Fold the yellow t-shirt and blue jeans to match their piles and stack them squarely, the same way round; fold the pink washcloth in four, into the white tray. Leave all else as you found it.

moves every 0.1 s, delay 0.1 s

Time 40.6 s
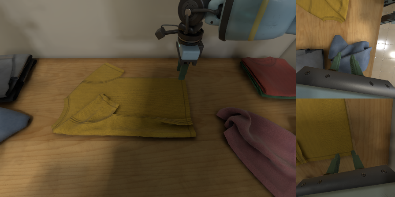C552 R529587343500600500501500600036e584521291 L384557284528596500490503401028e353536217 E500552

L510508498500503490500
L513507500500504491500
Re501500500 L516507501501505491500e503533514
L518506503501506491500e505540519
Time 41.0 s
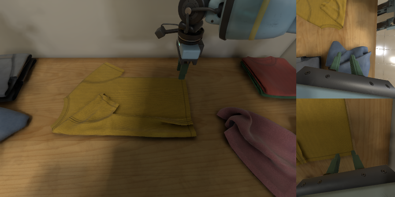C552 R529586343500600500501500600036e584520291 L389560283541591499486505401028e353540215 E500552

L526505506501509489500e507542526
L536506509501513487500e509540533
L542504512501516487500e510535536
L543499512502516488500e511526537
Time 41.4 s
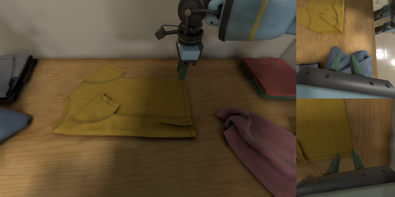C552 R529587343500600500501500600036e584521291 L394562284550586497481508402028e354551219 E500552

L539496510502515491500
L532495507502513494500
L529494505502512495500e509506525
L529492505502512496500e509501525
